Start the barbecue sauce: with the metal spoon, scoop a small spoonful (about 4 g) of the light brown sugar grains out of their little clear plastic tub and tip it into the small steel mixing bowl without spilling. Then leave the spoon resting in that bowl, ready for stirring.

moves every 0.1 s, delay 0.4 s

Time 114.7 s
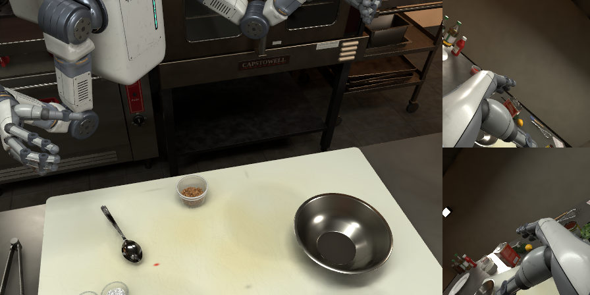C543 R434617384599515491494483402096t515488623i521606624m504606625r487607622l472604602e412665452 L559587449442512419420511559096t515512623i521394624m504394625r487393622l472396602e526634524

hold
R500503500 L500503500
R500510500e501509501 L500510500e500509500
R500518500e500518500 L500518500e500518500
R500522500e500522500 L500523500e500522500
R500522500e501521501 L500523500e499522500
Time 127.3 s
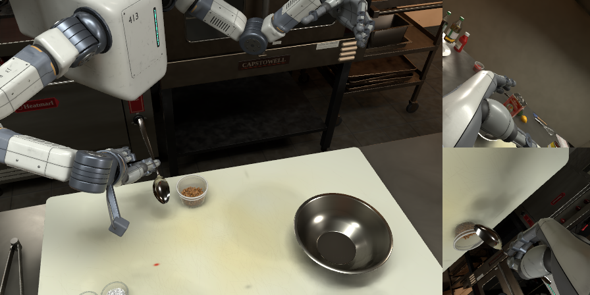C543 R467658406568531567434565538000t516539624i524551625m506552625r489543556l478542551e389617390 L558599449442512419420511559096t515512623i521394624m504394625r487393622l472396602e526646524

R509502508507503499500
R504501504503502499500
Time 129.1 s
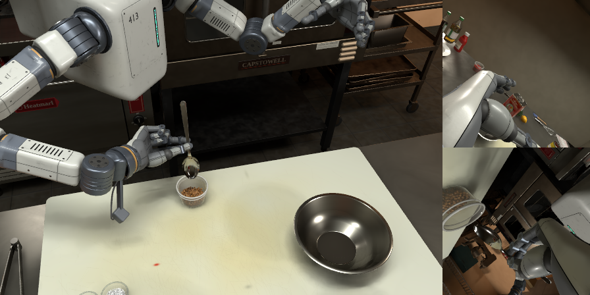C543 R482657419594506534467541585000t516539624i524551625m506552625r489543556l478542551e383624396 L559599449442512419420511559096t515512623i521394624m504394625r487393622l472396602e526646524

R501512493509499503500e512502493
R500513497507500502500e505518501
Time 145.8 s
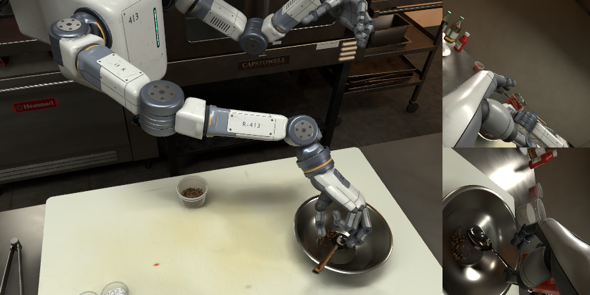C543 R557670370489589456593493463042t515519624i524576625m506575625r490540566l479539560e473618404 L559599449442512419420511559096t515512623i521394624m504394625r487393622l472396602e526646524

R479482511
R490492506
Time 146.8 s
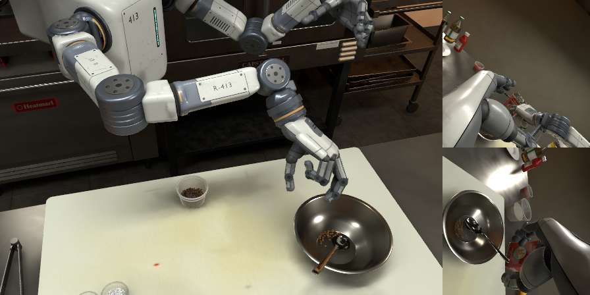C543 R543649380488589457593494463056t514511624i524583625m506583625r490540566l479539560e460608392 L558599449442512419420511559096t515512623i521394624m504394625r487393622l472396602e526646524

hold
hold
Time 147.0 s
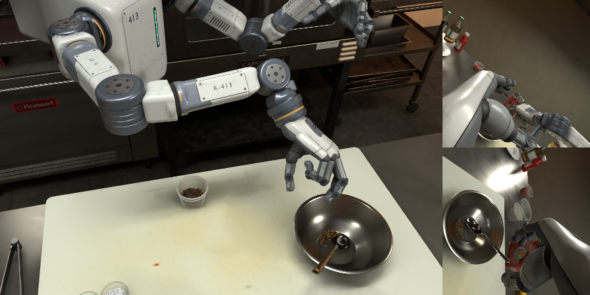C543 R543649380488589457593494463056t514511624i524583625m506583625r490540566l479539560e460608392 L558599449442512419420511559096t515512623i521394624m504394625r487393622l472396602e526646524

hold
hold
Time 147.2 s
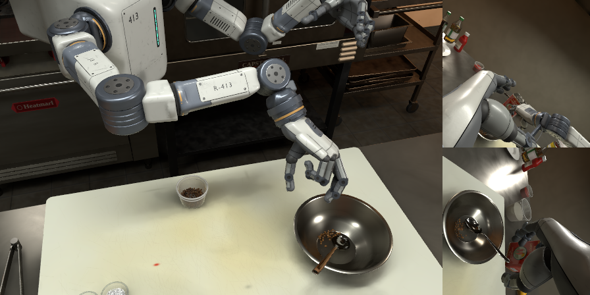C543 R543649380488589457593494463056t514511624i524583625m506583625r490540566l479539560e460608392 L558599449442512419420511559096t515512623i521394624m504394625r487393622l472396602e526646524

done
